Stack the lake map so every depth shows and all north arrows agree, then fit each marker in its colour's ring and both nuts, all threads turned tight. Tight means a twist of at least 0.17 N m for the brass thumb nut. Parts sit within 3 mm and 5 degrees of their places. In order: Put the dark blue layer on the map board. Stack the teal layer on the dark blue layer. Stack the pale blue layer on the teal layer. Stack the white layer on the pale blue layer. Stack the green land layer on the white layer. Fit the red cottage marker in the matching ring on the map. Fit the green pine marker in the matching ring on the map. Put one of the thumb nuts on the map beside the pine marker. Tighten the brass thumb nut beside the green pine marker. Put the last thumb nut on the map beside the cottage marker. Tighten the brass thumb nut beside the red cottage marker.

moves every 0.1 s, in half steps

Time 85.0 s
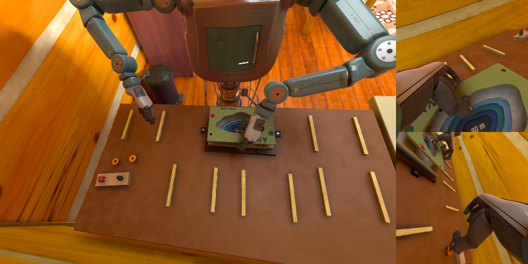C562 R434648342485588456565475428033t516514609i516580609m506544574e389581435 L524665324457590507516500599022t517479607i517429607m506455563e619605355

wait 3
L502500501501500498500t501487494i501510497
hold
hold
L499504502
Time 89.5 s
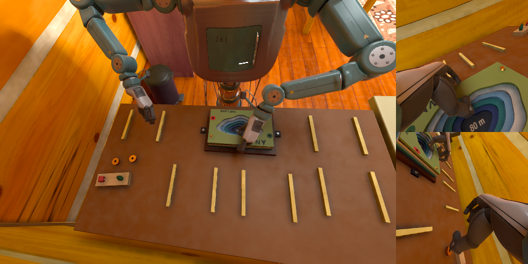C562 R434648342485588456565475428033t516514609i516580609m506544574e389581435 L524670325460591504517503598024t517480607i516426608m506455563e618609356

L499480502t499503500i499497500
L500464500i500497500e504474491
L500454500t500501500m500501503
L500458500i500500499m500501507
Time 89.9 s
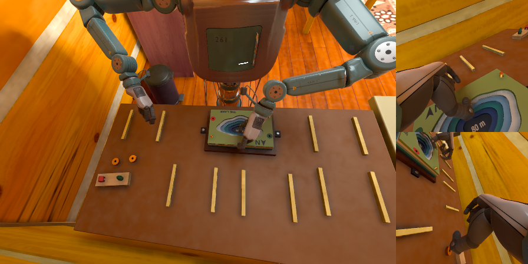C562 R434648342485588456565475428033t516514609i516580609m506544574e389581435 L524664325460591504518503598029t516483607i516423608m506455563e619604355

L500472500m500502507
L500486500m500500506
Lm500500505
hold
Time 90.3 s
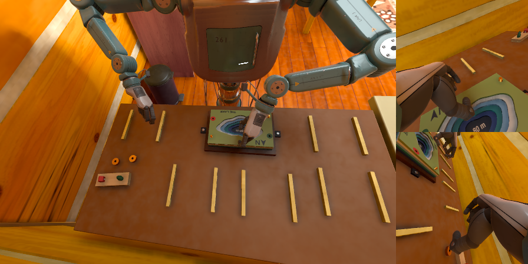C562 R434647342485588456565475428033t516514609i516580609m506544574e389581435 L524660325460591504518503598028t516483607i516423607m506457572e620602355

hold
Rt500499501i500501502 Lm500500501
Rt501495507i499507509
Rt502487513i499516514
Rt498480513i500520512
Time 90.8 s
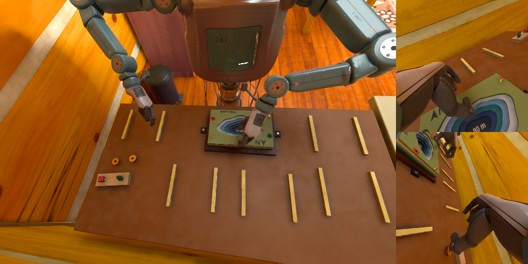C562 R434648342485588456565475428043t517508616i514589619m506544574e389581435 L524660325460591504518503598028t516483607i516423607m506457574e620602355

Rt499480507i501516505
Rt499488501i501505500
Ri500503499
Rt500497499
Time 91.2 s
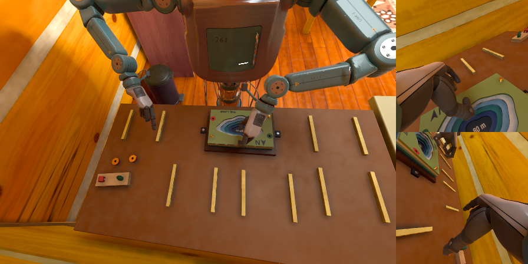C562 R434648342485588456565475428069t516490624i515603624m506544574e389581435 L524660325460591504518503598028t516483607i516423607m506457574e620602355

hold
hold
hold
R493502494502502501500t500510502i500490502 L508492500498502499500
R486504484504504501500t500516502i500484502 L518484501495504497500
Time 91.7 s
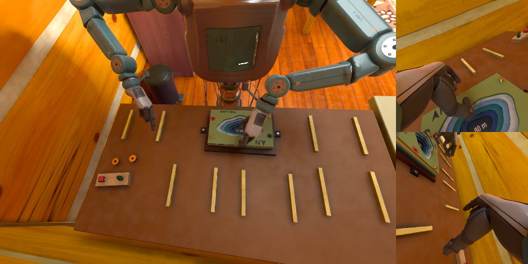C562 R433648341484589457564476427064t516493624i515600625m506544574e389581434 L525659325460592504518504598028t516483607i516423607m506457574e620602355

R471506470506510502500t499516501i500484501 L533472498487506493500
R458508456505516503500t499511500i500489500 L549464496482510489500
R443506440507520504500t500510500i500489500 L566462492471514484500e554466531
R434502427509524506500t500513500i500488500 L578466487462518480500e562466541
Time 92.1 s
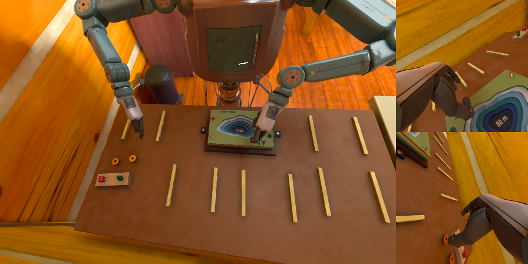C562 R423649330478590464555481419039t515509625i515583626m506544574e389589431 L537652323469594490528519594028t516483607i516424607m506457574e629597359

R427500421511528507500t500512500i500489500 L586476479453520473500e562478549
R425498421510528509500t500510500 L593488475450520469500e562486557
R425498421510528509500t500507500i500494500 L600496482455520466500
R425500421508528510500t500500499i500495499 L604498496465522466500
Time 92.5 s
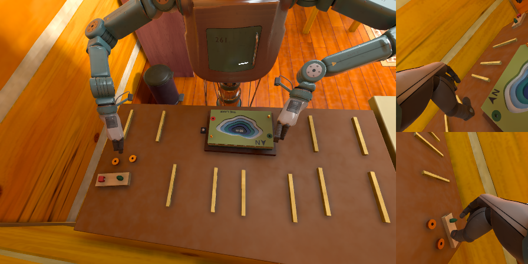C562 R407649314467591477539491408022t515521625i515573626m506544574e393604419 L558649318487592462548540578028t516483607i516423607m506457574e642593371

R425504421507528512500t501507498i501488498m500500498 L609500510481524470500
R424508420505530514500t500501500i500499500m500499500 L608498520492524473500
R427518423505528514500t501508499i501494499m500500499 L607498526499522473500
R430532428505526514500t500499501i500505501m500500501 L602500529501522473500
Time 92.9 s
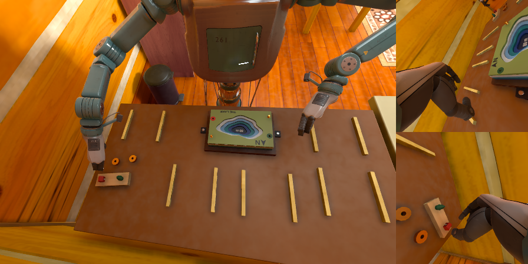C562 R391652299457589489520498402014t516526624i516566624m506543573e401612401 L581649322498591458568532566028t516483607i516424607m506457574e655588393

R443546442503522513500 L590498521500518477500
R456550455501516511500 L573494513494516482500
R472542472500510508500 L550494507493512486500
R484528483 L531496502497506489500
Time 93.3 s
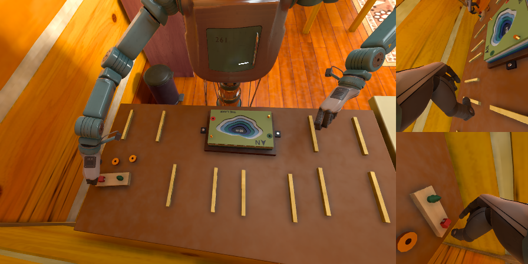C562 R383661291451587495510500401019t515523625i516571625m506544574e410614388 L595647325504589455577526558028t516483607i516424607m506457574e659587409

R491514494 L515500500500502494500
hold
R498500499499502502500
hold
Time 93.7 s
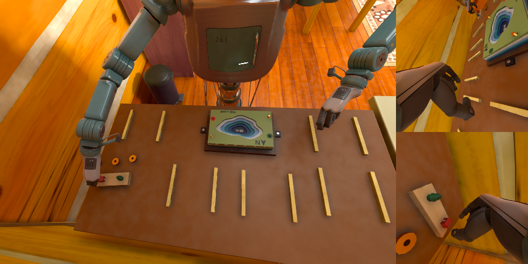C562 R382662290450587495509500400019t515523625i516571625m506544574e411615387 L597647325506589454578524557028t516483607i516424607m506457574e659586410

hold
R498512499
R496524499
R496536499
